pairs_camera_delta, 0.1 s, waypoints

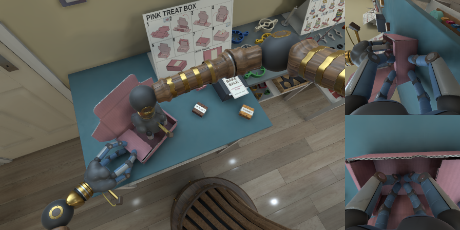R -94 56 778, -2 37 93, -100 6 -5, 17, tips 0 -18 179, 18 0 179, -1 18 179, -19 0 179. L -182 153 702, 56 -51 66, 36 86 35, 53, tips 0 35 179, 37 -2 179, 2 -38 180, -35 1 179. Base. Camera 763, 2 -38 -93

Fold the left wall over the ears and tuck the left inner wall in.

R: position x=+2 y=+5 z=+11 rotation rx=+0.3 ry=+0.0 rz=-0.5 grip=+6 thumb thumb_x=+0 thumb_y=-3 thumb_z=+2 index index_x=+15 index_y=+1 index_z=+6 middle middle_x=+3 middle_y=+3 middle_z=+2 ring ring_x=-1 ring_y=-1 ring_z=+1 | L: position x=+0 y=+2 z=+6 rotation rx=-0.6 ry=-0.1 rz=+0.4 grip=-14 thumb thumb_x=+0 thumb_y=+0 thumb_z=+0 index index_x=-9 index_y=+8 index_z=-3 middle middle_x=-7 middle_y=+10 middle_z=-4 ring ring_x=-3 ring_y=-1 ring_z=+2 | base forward=+0 left=-1 turn_left=+0.0
